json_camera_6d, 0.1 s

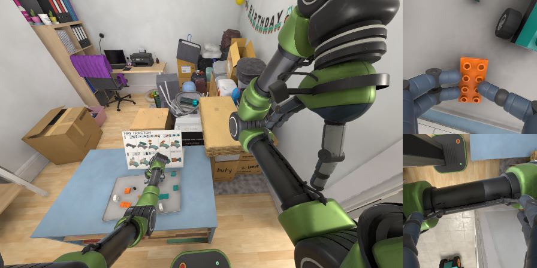R 179 23 265, 0 72 70, -8 -69 71, 126, tips 0 -75 146, 12 74 147, -12 74 147. L -315 336 945, -1 72 70, -92 27 -29, 19, tips 0 18 128, 12 -18 130, -12 -18 130. Base. Camera 1703, 0 -71 -70
{"right": {"position": [0.179, 0.023, 0.265], "rotation": [-0.997, 0.055, -0.056, -0.079, -0.695, 0.715], "gripper": 0.126, "thumb": [0.000, -0.075, 0.146], "index": [0.012, 0.074, 0.147], "middle": [-0.012, 0.074, 0.147]}, "left": {"position": [-0.315, 0.336, 0.945], "rotation": [0.397, 0.643, -0.655, -0.918, 0.271, -0.290], "gripper": 0.019, "thumb": [0.000, 0.018, 0.128], "index": [0.012, -0.018, 0.130], "middle": [-0.012, -0.018, 0.130]}, "base": [0.000, 0.000, 0.000]}

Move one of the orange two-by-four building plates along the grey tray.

{"right": {"position": [0.179, 0.023, 0.265], "rotation": [-0.997, 0.055, -0.056, -0.078, -0.695, 0.715], "gripper": 0.126, "thumb": [0.000, -0.075, 0.146], "index": [0.012, 0.074, 0.147], "middle": [-0.012, 0.074, 0.147]}, "left": {"position": [-0.306, 0.340, 0.951], "rotation": [0.396, 0.641, -0.657, -0.918, 0.276, -0.285], "gripper": 0.004, "thumb": [0.000, 0.014, 0.126], "index": [0.012, -0.015, 0.128], "middle": [-0.012, -0.015, 0.129]}, "base": [0.000, 0.000, 0.000]}
